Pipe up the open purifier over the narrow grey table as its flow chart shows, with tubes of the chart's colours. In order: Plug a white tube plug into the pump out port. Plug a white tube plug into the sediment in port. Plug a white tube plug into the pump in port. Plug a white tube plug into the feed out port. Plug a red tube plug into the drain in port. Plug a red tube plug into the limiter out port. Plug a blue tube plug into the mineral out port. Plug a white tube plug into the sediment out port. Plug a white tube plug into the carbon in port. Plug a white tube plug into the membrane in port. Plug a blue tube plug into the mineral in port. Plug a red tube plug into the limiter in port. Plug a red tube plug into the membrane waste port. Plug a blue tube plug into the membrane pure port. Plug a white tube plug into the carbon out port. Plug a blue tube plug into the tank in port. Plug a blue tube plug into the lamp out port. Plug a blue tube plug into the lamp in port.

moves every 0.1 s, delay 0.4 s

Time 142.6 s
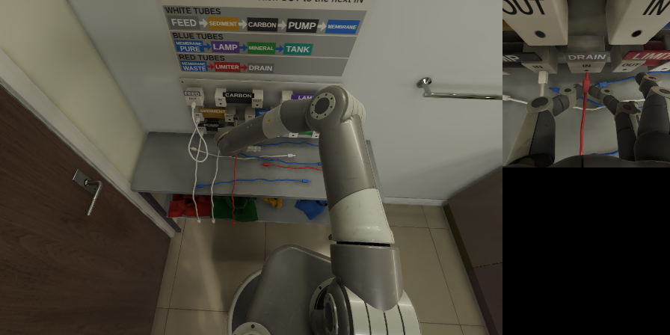C560 R481723416508580560599500487007t500483675i530594676m500513678r470595676e540601342 E522560

hold
hold
hold
hold
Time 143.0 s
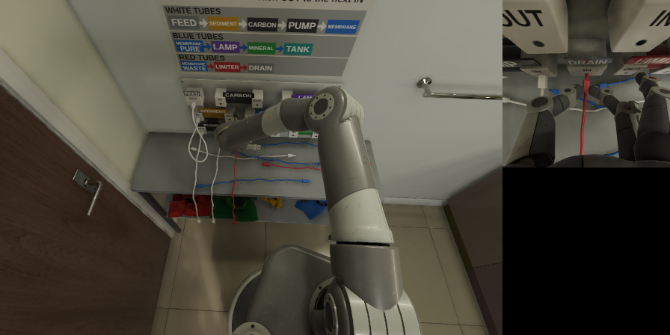C560 R481723418508581558599500487007t500483675i530594676m500513677r470595676e540602342 E522560

hold
hold
hold
hold
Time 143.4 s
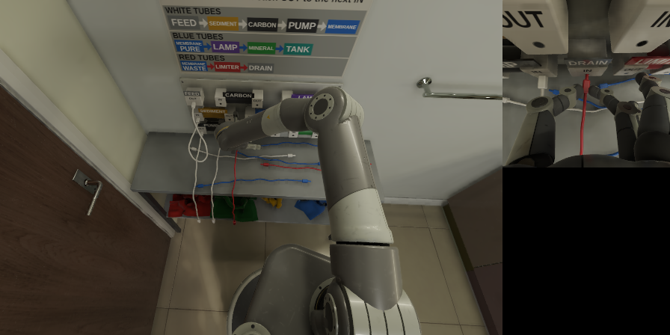C560 R481723418508581558599500487007t500483675i530594676m500513678r470595676e540602342 E522560

hold
R502500501508500499500
R502500500515499498500
R502499499518498498500
R502499500518498498500
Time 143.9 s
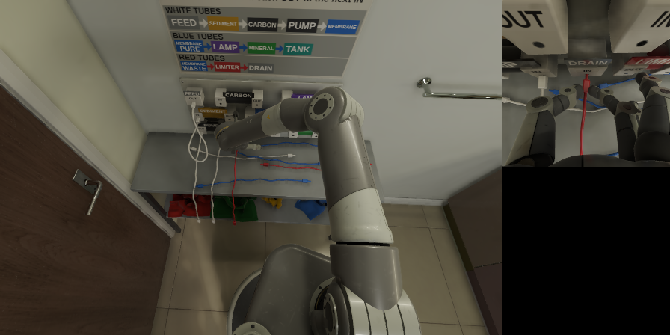C560 R481723418508581558599500487007t500483675i530594676m500513677r470595676e540602342 E522560

R502498500518499498500e496519502
R501500499519499498500
R500500500519499499500
R500500501517499499500
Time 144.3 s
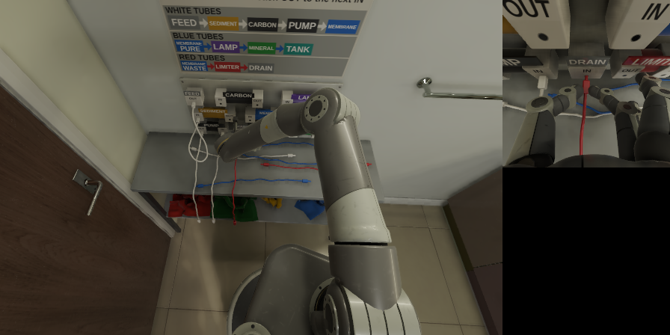C560 R482723418508572569599500488007t500483675i530594676m500513678r470595676e538603342 E522560

R500499503510499499500
R500499506
R500498508
R501499509500500500500
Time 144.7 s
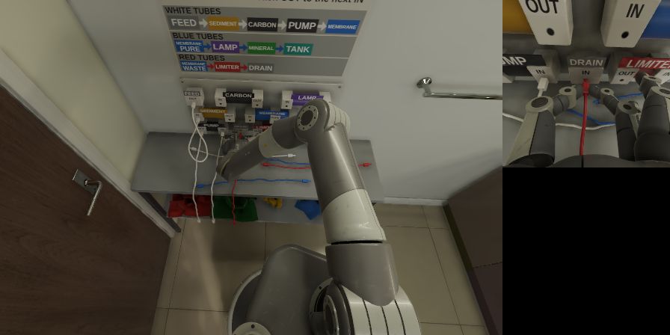C560 R482723418508548587600500490007t500483675i530594676m500513677r470595676e535612343 E522560

R501500508
R501500508
hold
R501500509
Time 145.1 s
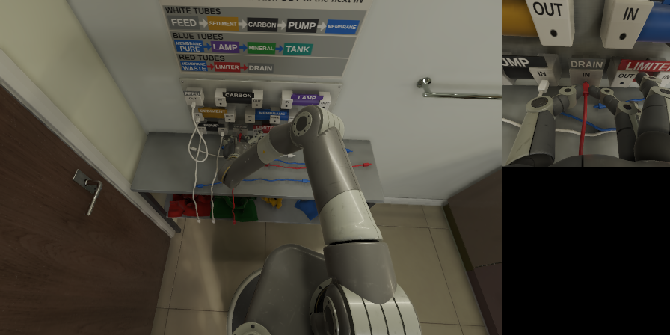C560 R482723419508541591600500491007t500483675i530594676m500513677r470595676e534616343 E522560

R501500510
R502501510t500521490m500467482
R502500511
hold
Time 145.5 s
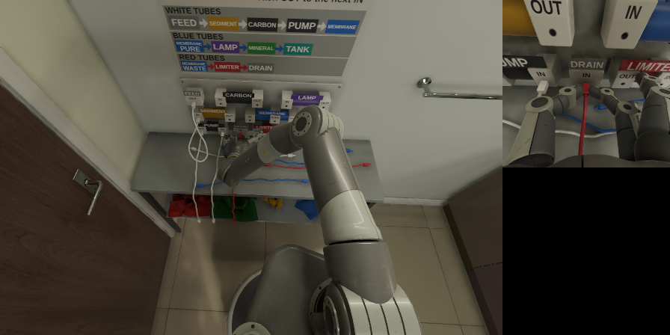C560 R482724420508541591600500492007t500483675i530594676m500513677r470595676e534616343 E522560

R501499503
R501499500
R500499500
R500499500
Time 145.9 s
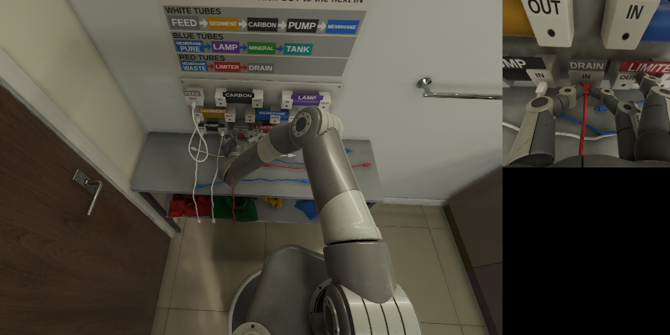C560 R482724421508541591600500492007t500483674i530594676m500513677r470595676e534616343 E522560

R500499500
hold
hold
R500499499
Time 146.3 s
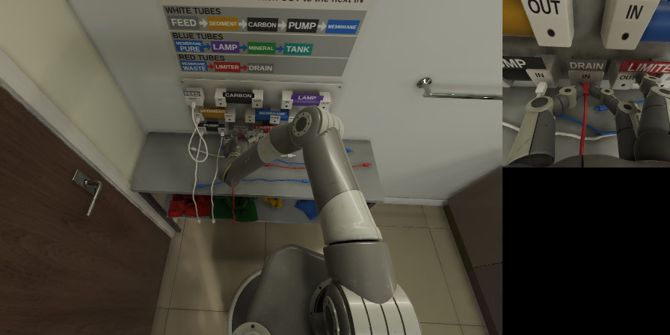C560 R482724420508541591600500492007t500483674i530594676m500513677r470595676e534616343 E522560

R500499497
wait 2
Rt500511496m500482492
Rt500500499m500499500
Rt500499500m500501500
Rt500498500m500502500
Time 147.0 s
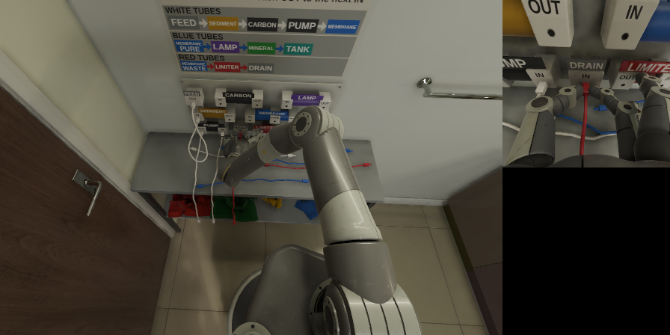C560 R482724420508541591600500491007t500483674i530594676m500513677r470595676e534616342 E522560

Rt500498499m500502499
Rt500498500i500502499m500502499r500502499
Ri500504498m500503499r500504498
Rt500501500m500502500
Rt500499501i500515493r500513493
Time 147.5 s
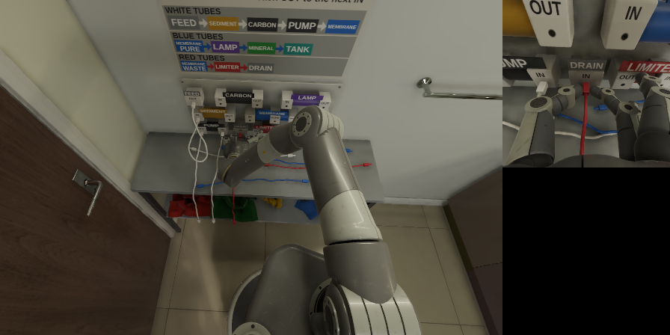C560 R482724420508541591600500491012t500481675i530594676m500516678r470595676e534616343 E522560

Ri500519490m500501501r500516491
Rt500498501i500516490r500516490
Ri500514490r500514490
Ri500510492m500501500r500512491
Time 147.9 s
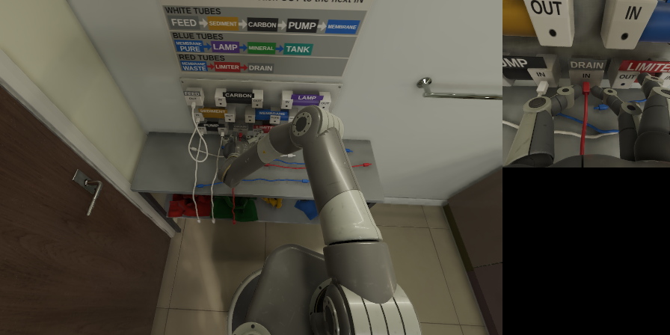C560 R482724420508541591600500491016t500480675i530598674m500519677r470598674e534616343 E522560

R500498497t500499500i500508494
R500494492499500500500i500503497r500505496
R500487484498500500500
R499480477496500500500
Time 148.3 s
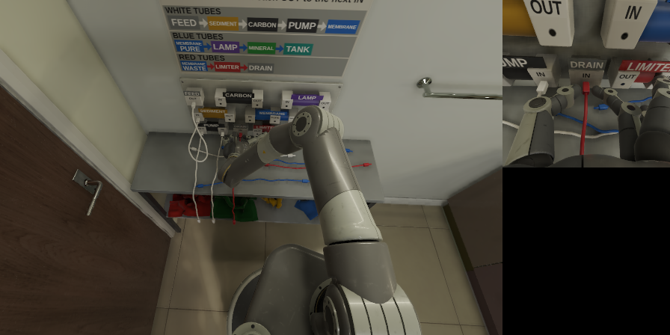C560 R482724420508541591600500491018t500479675i530619662m500520678r470617663e534616343 E522560

R499474470493501500500r500501499
R499470464489501498500
R501472461486502496500
R502478463484503494500
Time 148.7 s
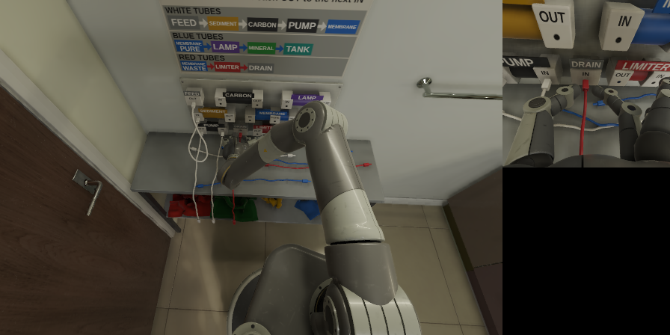C560 R482720414507543590600500492020t500478676i530624658m500521678r470624658e535612343 E522560

R501487473487503494500
R500495488e489481494
R500500498498501499500e483484494
R500500500t500497500m500502500e482485493
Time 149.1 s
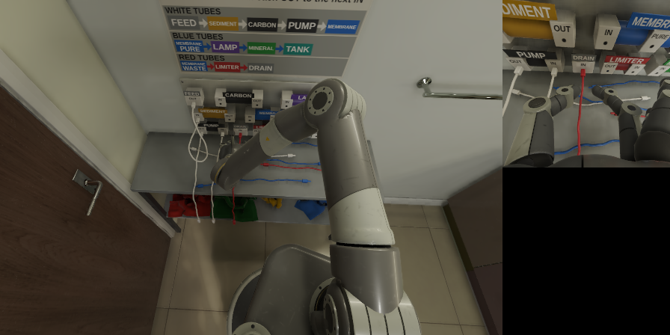C560 R482708398511558581599495490020t500478676i530624657m500521678r470625657e538595341 E522560

R501495490494502497500m500503500e487482492
R502489476488503494500t500497500
R502487468485505493500
R502489467484508493500
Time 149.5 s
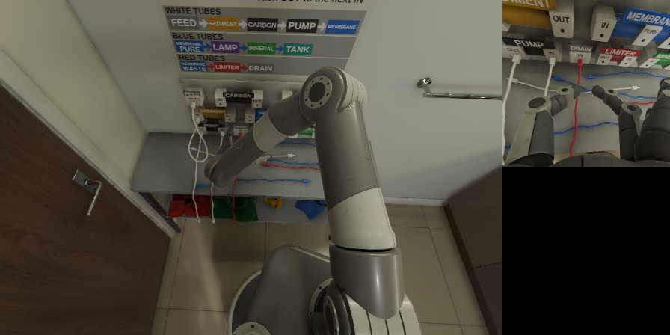C560 R482706393515564576599490489020t500478676i530624657m500521678r470625657e534585337 E522560

R501492469484511495500
R502496471485513496500e495496497
R502498473487514498500
R502501475488515499500
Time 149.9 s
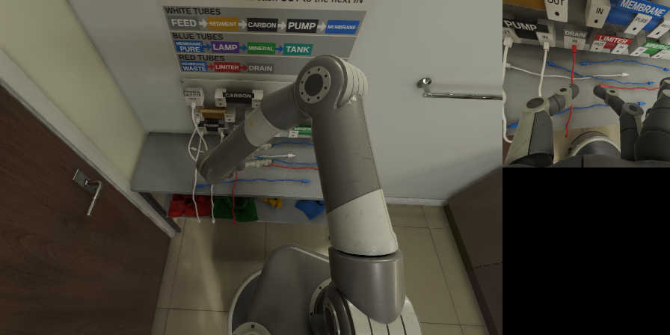C560 R483702382524574562597480486025t500475676i530624657m500524678r470625657e529576334 E522560

R501502477489516500500
R502504478491517500500
R502506480492518501500
R502507482492518502500e503509505
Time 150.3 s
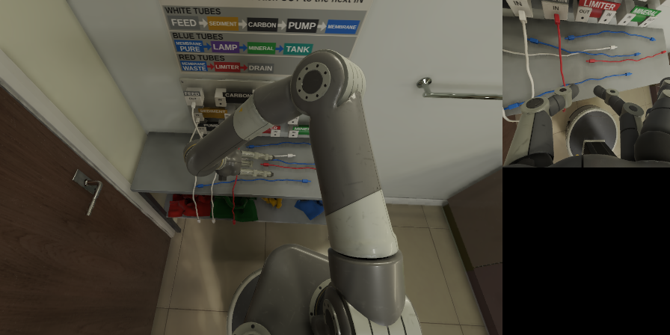C560 R484701369537584540592472472026t500474676i530624657m500524678r470625657e527572331 E522560

R502508483493517503500e510513508
R503509484495517503500e511512507
R504509484496518504500
R502510484496518504500
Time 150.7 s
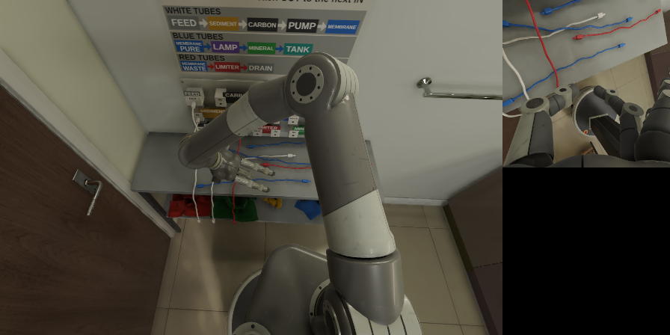C560 R485703360544588518583468453026t500474676i530624657m500524678r470625657e525574332 E522560

R503510485496518504500
R503510486496518504500
R504510485497517505500
R504510485497517505500
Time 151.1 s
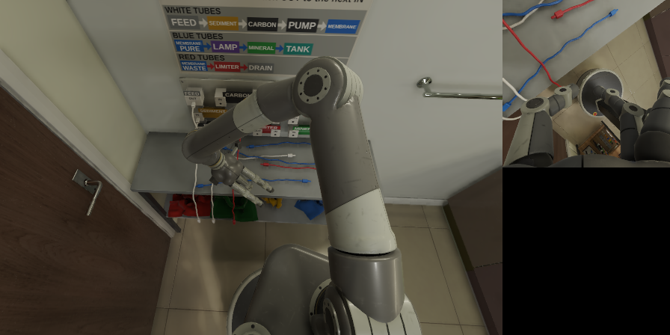C560 R486707352541591500569469435026t500474676i530624657m500524678r470625657e529578334 E522560

R504510484497518505500
R504510484498518505500
R503510484498517505500e521504503
R504509484498517506500
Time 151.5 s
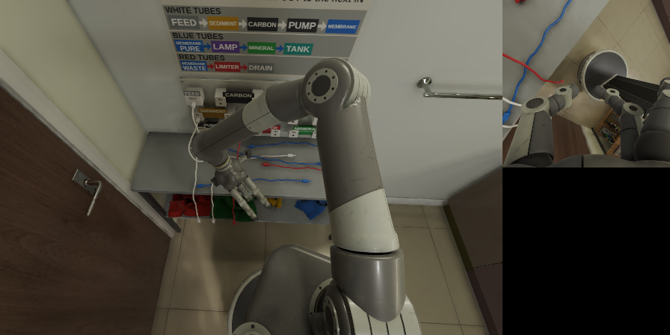C560 R487711346534593487553469421026t500474676i530624657m500524678r470625657e533579335 E522560

R504510484499518506500
R504510484499518506500
R504511484499517506500
R504512485500517506500
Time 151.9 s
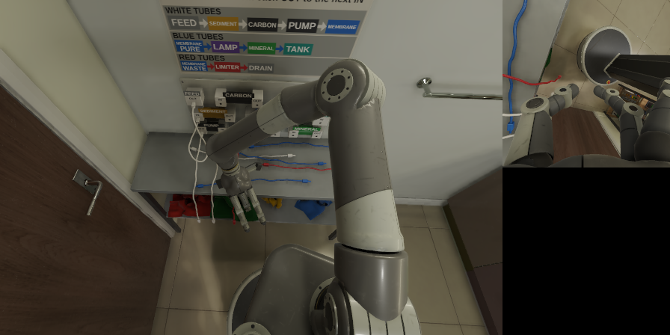C560 R488716337520595475530469410026t500474676i530624657m500524678r470625657e541581336 E522560

R504513486501517506500
R504514486501517507500
R505516487501517508500
R505518489502517508500
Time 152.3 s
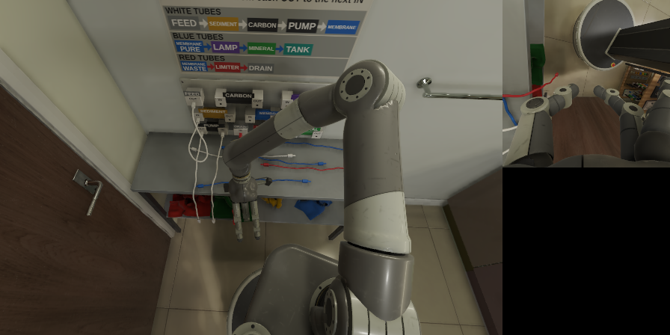C560 R490721330504595470506470405026t500474676i530624657m500524678r470625657e549581336 E522560

R504520490503517508500
R504522491504516508500e488497501
R504522492504514508500e472495502
R503520494504512508500e458496502
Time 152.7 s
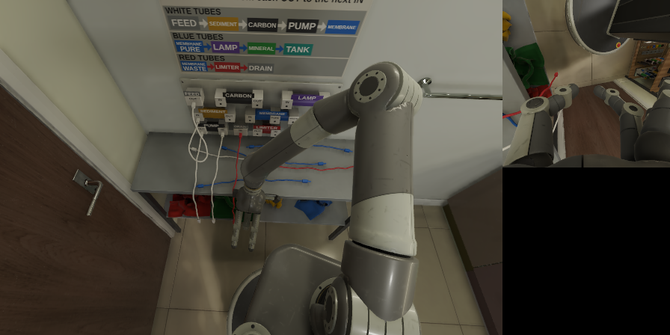C560 R491728325487595473484471406026t500474676i530624657m500524678r470625657e557582336 E522560

R502520496504511508500e452502502
R503525501506511508500e457516505
R504531502507512509500e470532509
R505538506509512510500e485549512
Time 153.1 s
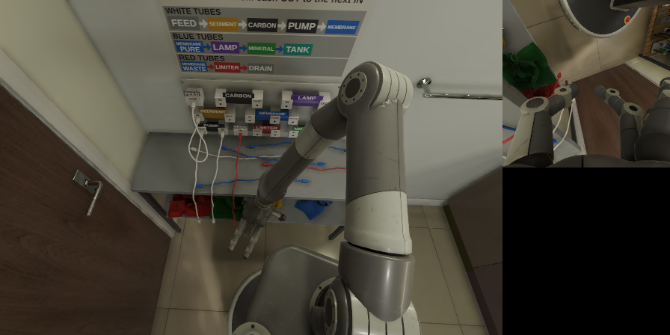C560 R492738321470594483465473410026t500474676i530624657m500524678r470625657e552582336 E522560

R504543508511511511500e501561513
R501546510511511511500
R498548511511510511500
R492549513510509509500
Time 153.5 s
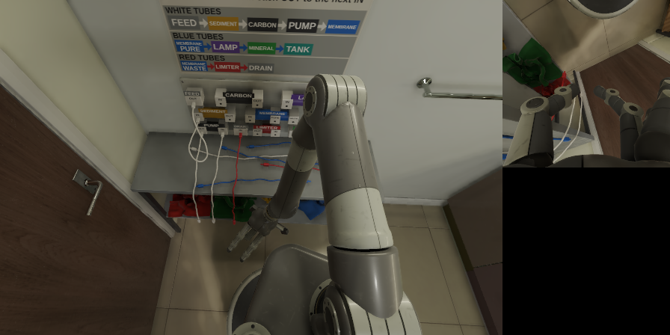C560 R493748321458591495454475415026t500474676i530624657m500524678r470625657e536588339 E522560

R486548515509508508500
R482540514507506506500
R483529511504503503500
R487518508
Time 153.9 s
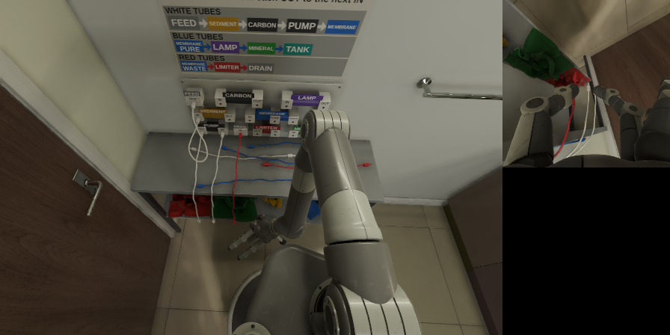C560 R493771326444581519444480420026t500474676i530624657m500524678r470625657e539617343 E522560

R492510505
R495504503
hold
R499500500
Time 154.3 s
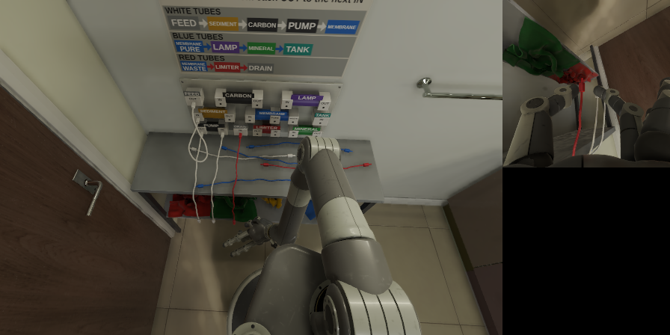C560 R486786332440574529440482422026t500474676i530624657m500524678r470625657e540640340 E522560

hold
hold
R499501501501498501500
R499502503502494502500
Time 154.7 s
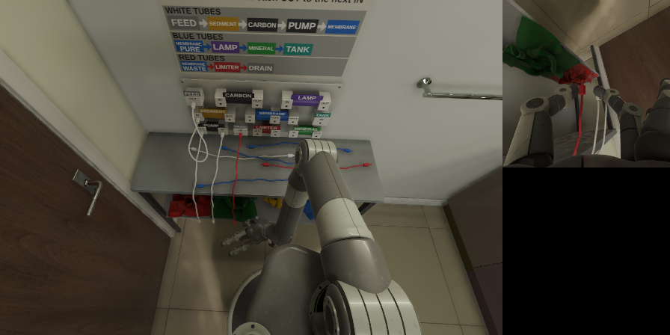C560 R485788334440575529440482422026t500474676i530624657m500524678r470625657e539642339 E522560

R499502506502490503500
R498502509502487504500
R498503510503485504500
R498503510503485504500
R498503510502486504500e497507498
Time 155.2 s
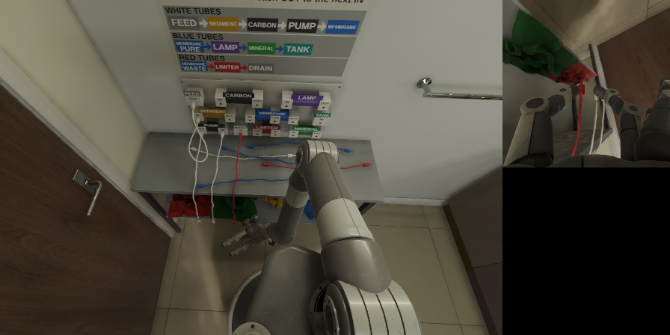C560 R484789334438573528443483419026t500474676i530624657m500524678r470625657e540643339 E522560

R497503509502486504500
R494503509502485504500
R492502510501487504500
R489501507501492503500
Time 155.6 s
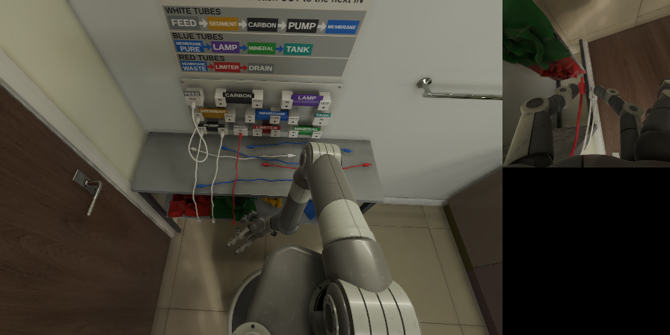C560 R483790338429568516463484409026t500474676i530624657m500524678r470625657e543645339 E522560

R488500502
R491500501
R495499502500500500500t500504500m500496500
R497499501m500495500
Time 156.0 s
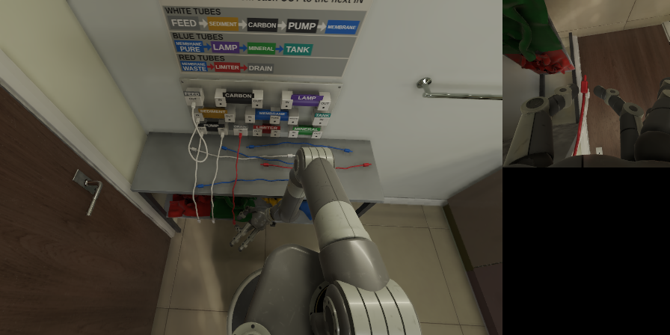C560 R479791342422563501486484402026t500474676i530624657m500524678r470625657e539648337 E522560

Rt500504500m500495500
R500500500500500499500t500504500m500495500
Rt500504500m500495500
Rt500504500m500495500
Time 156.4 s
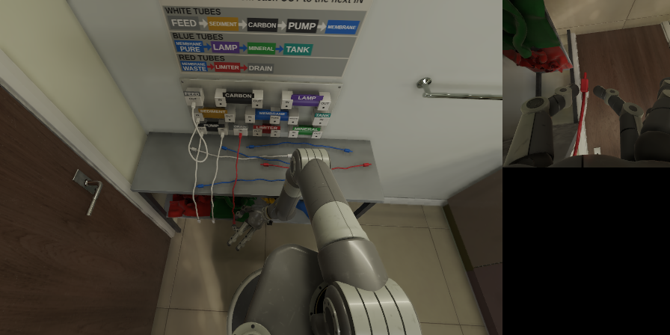C560 R476791343422563500487484402025t500475676i530624657m500523678r470625657e536649337 E522560

R500500499500500499500t500504500m500495500
Rt500503499m500494498r500499501
Rt500511495i500495505m500481491r500494505
Rt500519491i500493506m500469483r500493506
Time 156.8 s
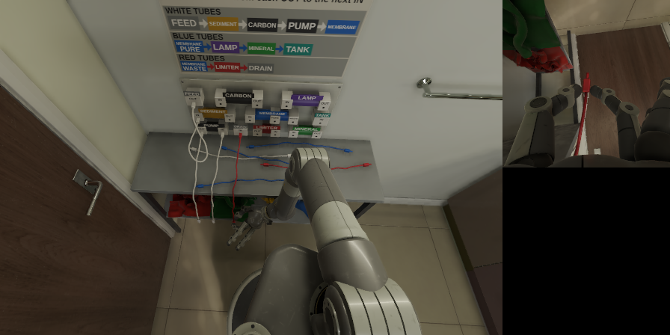C560 R476791343423563500487485402013t500480676i530624657m500517678r470625657e536649337 E522560

Rt500521490i500493506m500466481r500492506
Rt500521490i500492506m500466481r500492506
R501498500i500492506r500492506
R502491498501500497500i500492506r500492505
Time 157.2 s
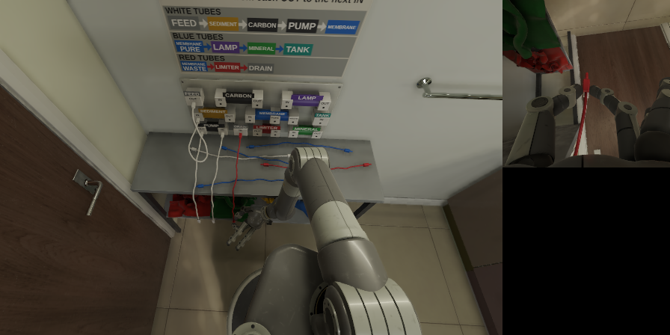C560 R476791343423564500487485402008t500482675i530622659m500514678r470622659e535648337 E522560

R504481496502499493500t500520491i500492505r500492505
R507467493503499487500i500492505r500492505e503448513
R509457490503498483500i500494504r500492505e499432512
R511453489503497482500i500493504r500492505e478427506
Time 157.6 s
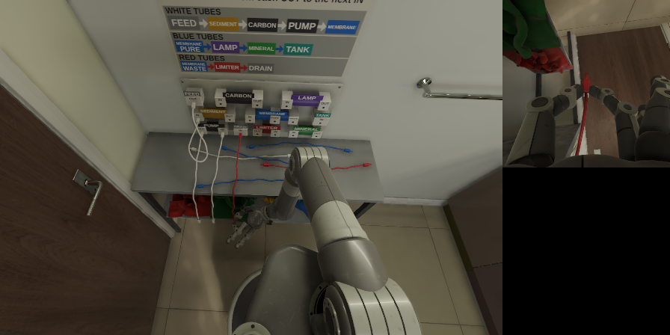C560 R476791343423564500487485402007t500483674i530614666m500514678r470614666e535648337 E522560

R511454490503496482500i500495502r500492504e459427496
R511454493502495482500i500498501e456430488
R511455496501493482500i500498501e461435482
R512457500501491483500i500496502r500497501e474440480
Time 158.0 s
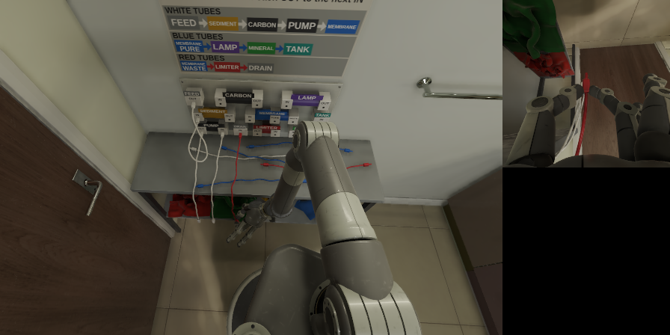C560 R480775339438579502487492401007t500483674i530605672m500514678r470603672e535626342 E522560

R511460502501491484500i500497501e493450483
R510467504500490486500e513461490
R510473506500490488500i500498501e535474499
R509475509500490489500e554484504
